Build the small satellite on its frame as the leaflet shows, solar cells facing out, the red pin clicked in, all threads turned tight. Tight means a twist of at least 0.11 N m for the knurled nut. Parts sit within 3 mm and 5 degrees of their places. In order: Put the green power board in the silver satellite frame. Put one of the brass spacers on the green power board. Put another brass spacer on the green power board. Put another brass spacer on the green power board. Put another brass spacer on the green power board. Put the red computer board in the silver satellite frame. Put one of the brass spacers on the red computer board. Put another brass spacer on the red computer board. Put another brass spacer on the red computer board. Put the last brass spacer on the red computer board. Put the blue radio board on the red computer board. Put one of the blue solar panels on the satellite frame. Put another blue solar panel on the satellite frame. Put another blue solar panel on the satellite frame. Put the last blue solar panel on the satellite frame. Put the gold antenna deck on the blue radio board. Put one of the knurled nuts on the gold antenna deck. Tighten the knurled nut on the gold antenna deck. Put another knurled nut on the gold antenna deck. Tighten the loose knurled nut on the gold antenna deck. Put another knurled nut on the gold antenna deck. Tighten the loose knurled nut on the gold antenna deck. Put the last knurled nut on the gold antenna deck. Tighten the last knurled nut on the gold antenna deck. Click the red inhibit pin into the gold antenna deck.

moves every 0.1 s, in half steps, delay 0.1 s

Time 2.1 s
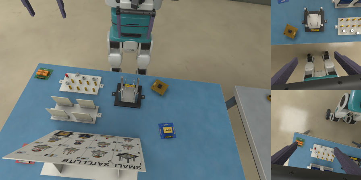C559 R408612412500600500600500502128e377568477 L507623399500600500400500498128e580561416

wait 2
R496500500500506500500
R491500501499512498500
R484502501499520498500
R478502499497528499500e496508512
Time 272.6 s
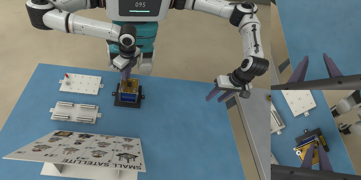C559 R500659362500600500577500564017e426584373 L612661334500600500400500509052e628590407

R500500500500610500500
R500500500500610500500
R500500500500610500500e505482504
R500500500500610500500
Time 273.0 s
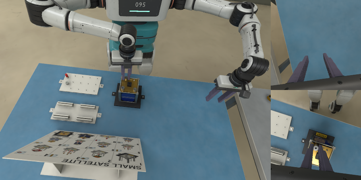C559 R500659362500600500599500487017e426580373 L612661334500600500400500509052e628590407

R499500498500610500500
R499500498500608500500
R499500498500608500500e503482505
R499500498500610500500
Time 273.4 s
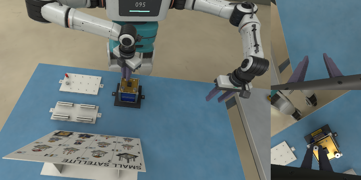C559 R500659362500600500558500419017e427577374 L612661334500600500400500509052e628590407

R500500500500610500500
R500500500500610500500e507476507
R500500500500610500500
R500500500501610502500
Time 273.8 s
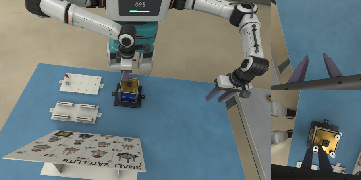C559 R500659362500600500479500402017e428573376 L612661334500600500400500509052e628590407

R500500500501608502500
R500500500500608500500e508474509
R500500500500610500500
R500500500500610500500
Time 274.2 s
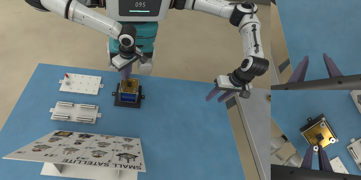C559 R500659362500600500414500448017e430568377 L612661334500600500400500509052e628590407

R500500500500610500500
R500500500500610500500e515470512
R500500500500608500500
R500500500501608502500
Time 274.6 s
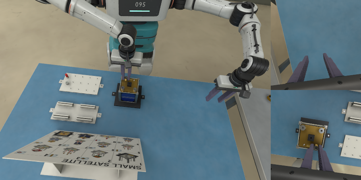C559 R500659362501600500404501527017e433562380 L612661334500600500400500509052e628590407

R500498500501610502500
R500498500500610500500
R500498500498610501500
R500498500501594502510e526470519
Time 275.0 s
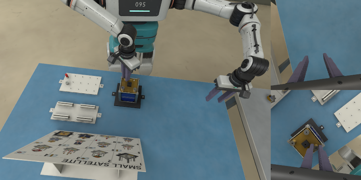C559 R500659362500600500455500589017e436556383 L612661334500600500400500509052e628590407

R500498500500518500507
R500498500500436500500
R500500500500398500500
R499502498500390500500
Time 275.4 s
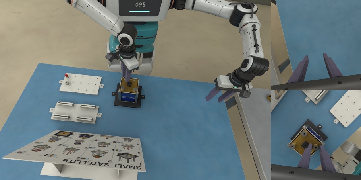C559 R500659362500600500434500575023e435558382 L612661334500600500400500509052e628590407

R500500500498390501500
R500500500498390501500
R500500500500390500500
R500500500502392499500e486524490
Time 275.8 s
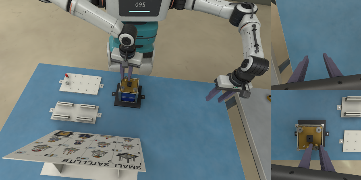C559 R500659362500600500400500502024e432565379 L612661334500600500400500509052e628590407

R500500500500392500500
R500500500500390500500
R500502500500390500500
R499500498500392500500e491520494
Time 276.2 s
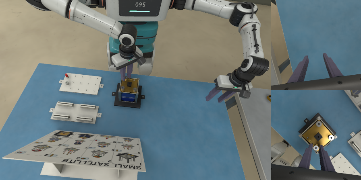C559 R500659362500600500430500428024e429570376 L612661334500600500400500509052e628590407

R500500500500390500500
R501500502502390499500
R500500500502392499500e494518494
R499500498500392500500
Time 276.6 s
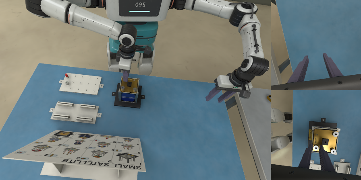C559 R500659362500600500505500400024e428575375 L612661334500600500400500509052e628590407

R500500500500390500500
R501502502500390500500e497516495
R500500500500390500500
R500500500500390500500
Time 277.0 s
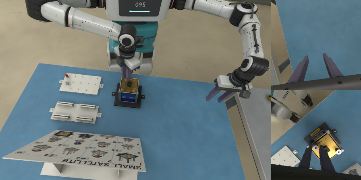C559 R500659362500600500577500436024e427578374 L612661334500600500400500509052e628590407

R500500500500392500500
R500500500500392500500e498512497
R500500500500390500500
R500500500500390500500
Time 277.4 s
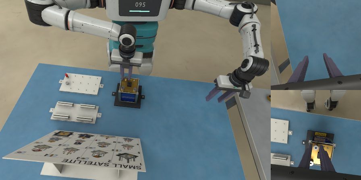C559 R500659362500600500599500512024e426582373 L612661334500600500400500509052e628590407

R500500500500390500500e501512497
R500500500500390500500
R500500500500390500500
R500500500500398500500
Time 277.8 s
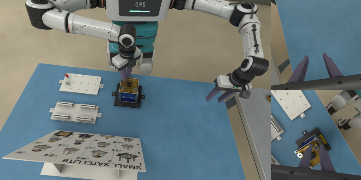C559 R500659362500600500558500581024e425585372 L612661334500600500400500509052e628590407

R500502500500438500500e502502499
R500500500500478500500
hold
R500500500500500500477
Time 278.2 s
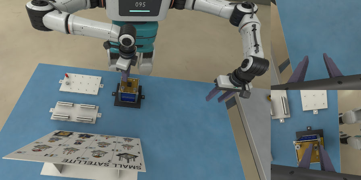C559 R500659362500600500533500594024e425585372 L612661334500600500400500509052e628590407

hold
hold
hold
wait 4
R500500500500546500500
